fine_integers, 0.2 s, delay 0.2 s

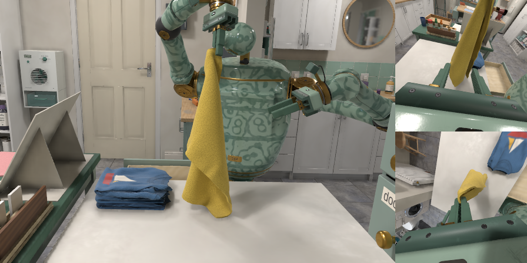R 506 0 1309, 35 8 -93, -59 -75 -28, 3. L 494 172 1150, 29 -87 -41, -95 -32 1, 50. Base. Camera 1472 258 1346, -92 -29 -26, -31 95 3
50617,-43,130876,-27367,9975,-4525,299,49416,17156,114958,17921,-12854,11568,4966,0,0,0

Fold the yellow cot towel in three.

50465,-82,130928,-26895,10762,-4414,0,49417,17153,114964,17923,-12853,11567,4966,2,-1,-1
